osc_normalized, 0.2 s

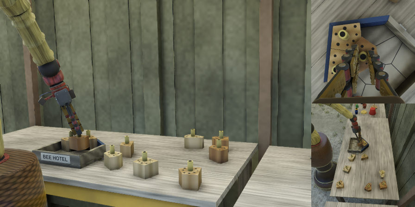R 572 -37 109, 19 -28 -94, -82 -57 0, 16. Camera -735 -701 416, 96 24 -15, 24 -97 -3

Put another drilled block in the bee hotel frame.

[0.001, -0.004, -0.055, 0.000, 0.000, 0.000, 1.00]
